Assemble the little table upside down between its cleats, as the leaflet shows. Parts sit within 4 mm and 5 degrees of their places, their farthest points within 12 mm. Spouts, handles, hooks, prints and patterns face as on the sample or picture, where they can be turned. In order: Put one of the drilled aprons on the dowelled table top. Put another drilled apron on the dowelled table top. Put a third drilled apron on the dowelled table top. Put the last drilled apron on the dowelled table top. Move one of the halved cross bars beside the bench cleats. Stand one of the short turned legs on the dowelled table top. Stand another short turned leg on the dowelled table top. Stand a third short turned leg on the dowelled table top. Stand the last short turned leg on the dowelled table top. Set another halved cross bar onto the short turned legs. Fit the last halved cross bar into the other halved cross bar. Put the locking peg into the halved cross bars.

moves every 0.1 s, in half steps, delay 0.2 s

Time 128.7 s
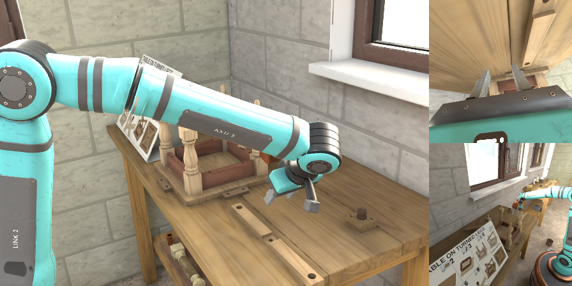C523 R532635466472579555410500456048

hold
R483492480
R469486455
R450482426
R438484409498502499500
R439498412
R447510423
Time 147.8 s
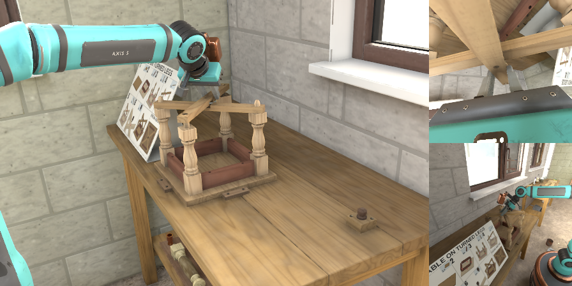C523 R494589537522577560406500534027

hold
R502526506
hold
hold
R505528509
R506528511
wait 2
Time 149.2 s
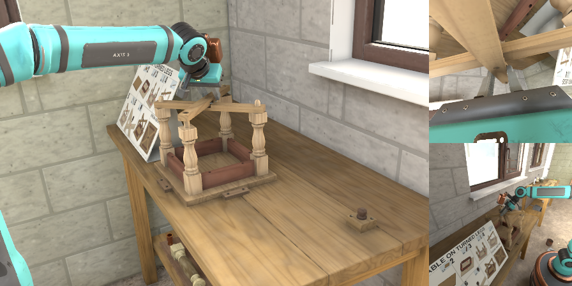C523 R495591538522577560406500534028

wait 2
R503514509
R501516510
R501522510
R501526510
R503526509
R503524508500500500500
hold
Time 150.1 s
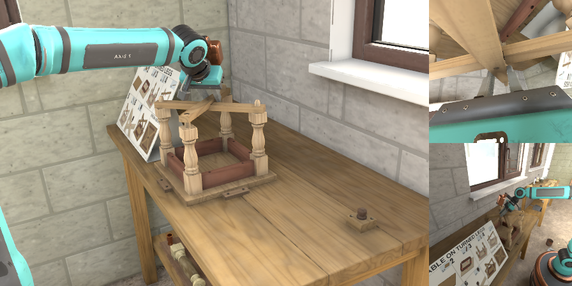C523 R495592539522576561406501534028

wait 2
R502508506
R502496506
R501494502
R499494498
hold
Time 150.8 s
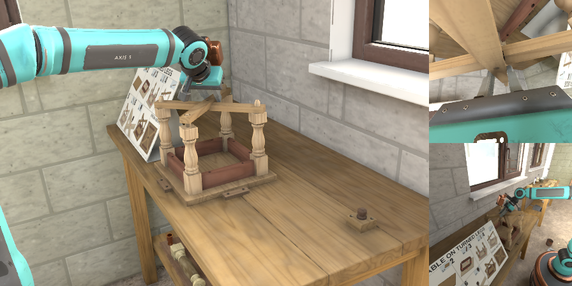C523 R496592539522576561406501534028

hold
hold
hold
R495494493
R494494489
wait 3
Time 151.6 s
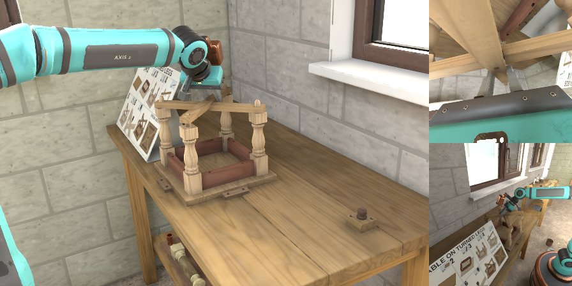C523 R495592539523575562406501534027

hold
R498506494
R497514492
R498522494
R499530496
hold
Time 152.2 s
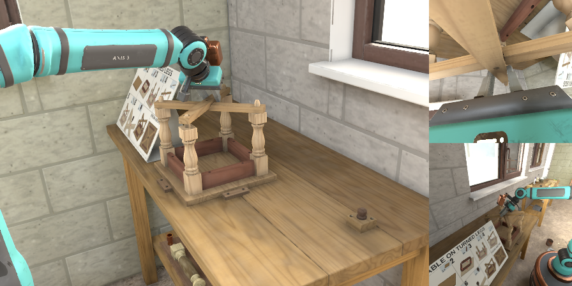C523 R495592538523576561406501534027

R501532497
hold
hold
hold
R500514500
R501500502
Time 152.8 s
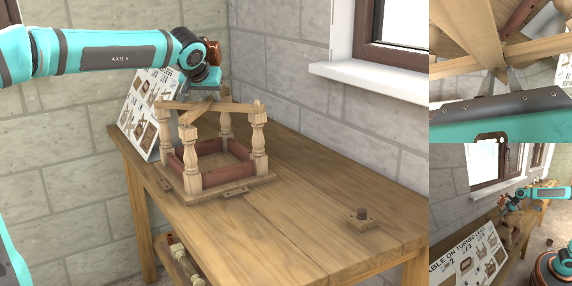C523 R495592538523575562406501534027

R501496502
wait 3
R499496498
R498496501
hold
hold
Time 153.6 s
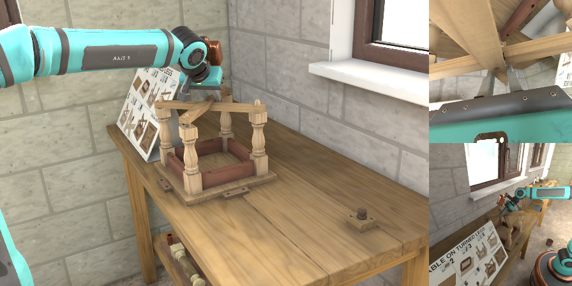C523 R495592538523575562406500534027

hold
hold
R499504496
R499512496
R499514496
R499514498
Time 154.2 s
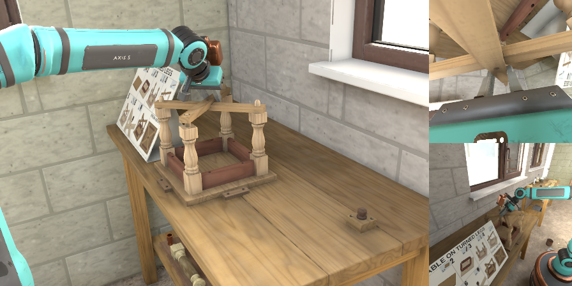C523 R495592539522576561406501534027

hold
R498514501
hold
R497514499
R499514496
R501516496
R501524497
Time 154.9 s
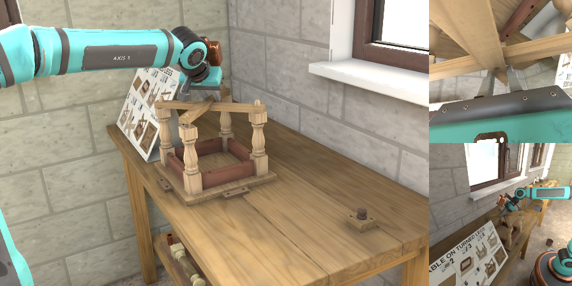C523 R495592538522576561406500534027

R500532500
R500534500
hold
hold
hold
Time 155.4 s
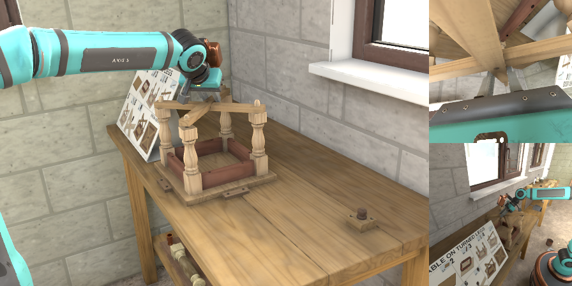C523 R495593538523574563406500534028

hold
hold
R500530500
R500534500
R500534500
hold
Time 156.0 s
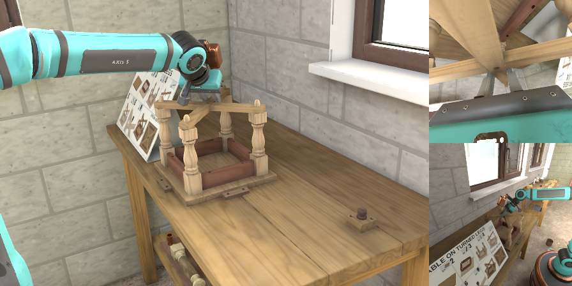C523 R495594538523574563406500534028

R502534499
hold
hold
R500518500
R500506500492500503513
R500502500
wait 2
R497490497
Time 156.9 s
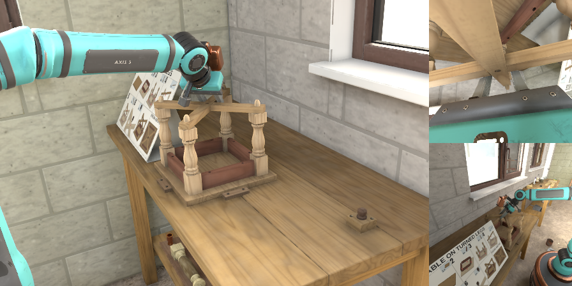C523 R496595538522576561406500534040

hold
hold
hold
R499468496500502500500
R504442492500504500500
R528428466500510500500
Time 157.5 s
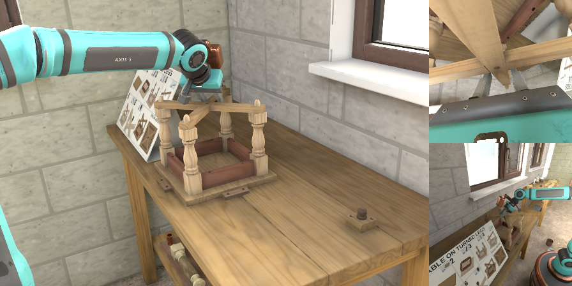C523 R495594538522576561406500534040

R558436436500518500500
R586454410500524500500
R600470395500528500500
R604480390500528500500
R607488387500530500500
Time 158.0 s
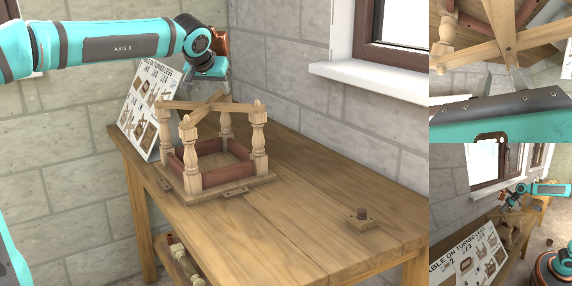C523 R502584531526577559409500541040

R607492386498530501500
R609494385498530501500
R608494383498530501500
R609496383499530498500
R608498384499530498500
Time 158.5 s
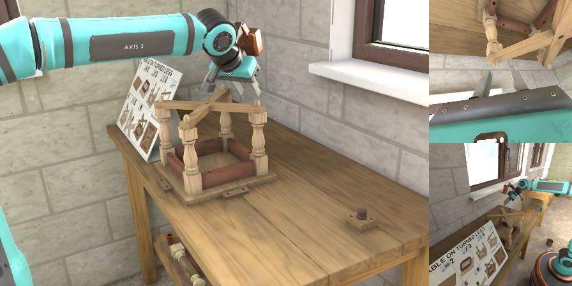C523 R522582511536577553418499557040

R607502384499528498500
R608508386497528500500
R606516385497528500500
R607524386497530500500
R605534388500530500500
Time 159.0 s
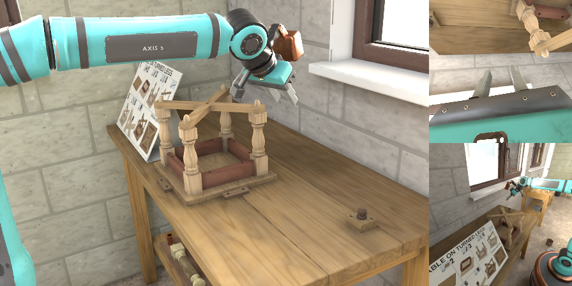C523 R543582489545577545430499571040

R600546391500530500500
R597560395498530499500
R589576401498530499500
R580594412497530501500
R567610424497530501500
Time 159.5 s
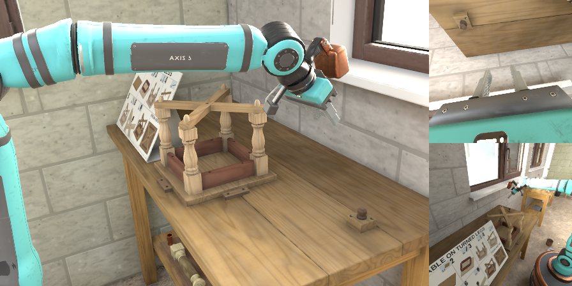C523 R563589468552578536445499583040

R557624438497528501500
R542634452498528499500
R530640463498528499500
R519630475498526499500
R510610485500522500500
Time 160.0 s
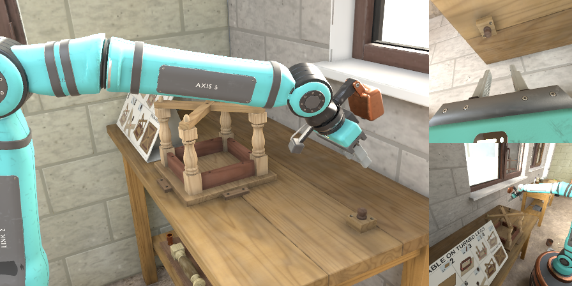C523 R577612453557578523463500593040

R504576493500514500500
hold
hold
hold
hold
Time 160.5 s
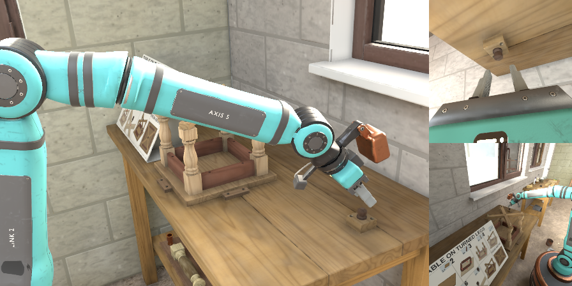C523 R579630451560578517474500597040

R498498499
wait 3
R498498501
hold
hold
R498512501
R497526503
R499540504
